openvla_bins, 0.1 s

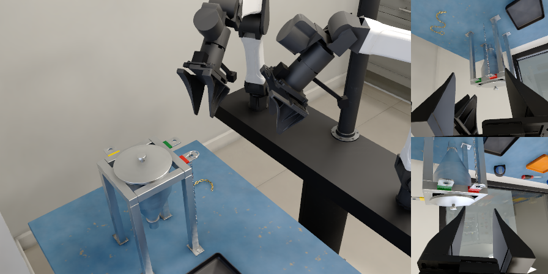R -2 -61 1031, -29 95 -15, 84 17 -52, 42. L 169 -39 1013, -61 67 43, 9 60 -80, 75. Camera 930, -5 -79 -61

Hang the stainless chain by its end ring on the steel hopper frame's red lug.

done
